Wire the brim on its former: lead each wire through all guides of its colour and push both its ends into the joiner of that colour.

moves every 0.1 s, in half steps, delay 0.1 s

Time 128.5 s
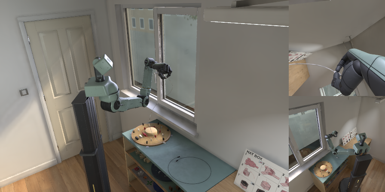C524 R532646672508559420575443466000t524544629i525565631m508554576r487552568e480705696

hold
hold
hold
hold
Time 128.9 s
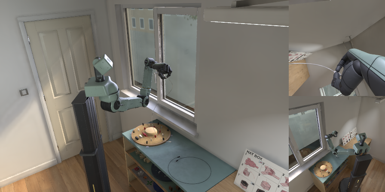C524 R532646672508559420575443466000t524544629i525565631m508554576r487552567e480705696

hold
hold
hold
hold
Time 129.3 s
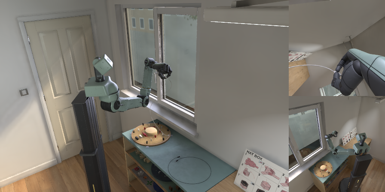C524 R532646672508559420575443466000t524544629i525565631m508554576r487552568e480705696

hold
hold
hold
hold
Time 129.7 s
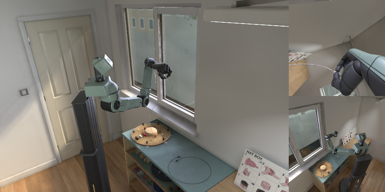C524 R532646672508559420575443466000t524544629i525565631m508554576r487552568e480705696

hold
Rt500516490
hold
hold
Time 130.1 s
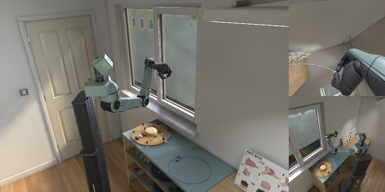C524 R532646672508559420575443466000t523544629i525565631m508554576r487552568e480705696

hold
hold
hold
hold
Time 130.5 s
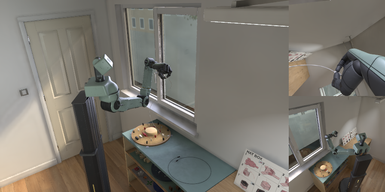C524 R532646672508559420575443466000t523544629i525565631m508554576r487552567e480705696

hold
hold
hold
hold
